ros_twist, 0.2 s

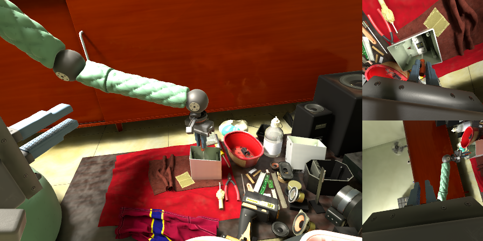R 590 -212 599, 51 86 -1, 0 0 -100, 14. L 823 269 151, 4 3 -100, -74 67 0, 16. Camera 756 -497 749, -1 85 -52, 99 -6 -10

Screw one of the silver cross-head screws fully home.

right_twist: {linear: {x: 0.000, y: 0.000, z: 0.000}, angular: {x: 0.00, y: 0.00, z: 0.00}}
right_gripper: {position: 0.014}
left_twist: {linear: {x: 0.017, y: -0.007, z: 0.004}, angular: {x: 0.02, y: 0.02, z: 1.99}}
left_gripper: {position: 0.006}
